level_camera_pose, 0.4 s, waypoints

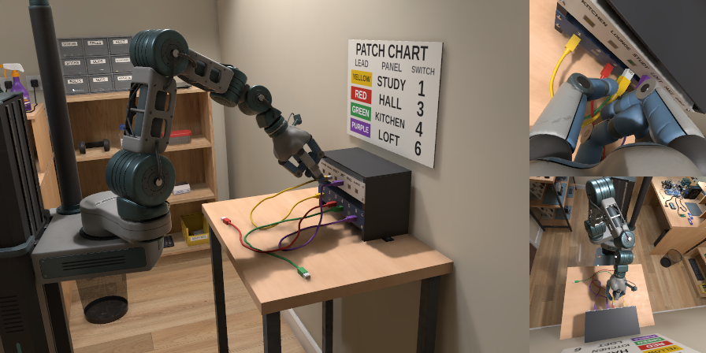R 126 385 1210, 60 79 5, 23 -11 -97, 8, tips 0 -12 158, -15 0 129, 0 14 160, 23 0 97. Base. Camera 1372, -1 30 95, 100 4 0
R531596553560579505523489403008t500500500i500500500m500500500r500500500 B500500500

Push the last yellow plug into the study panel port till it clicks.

R533598553555583503522489403000t500510495i497500497m500482491r501500502
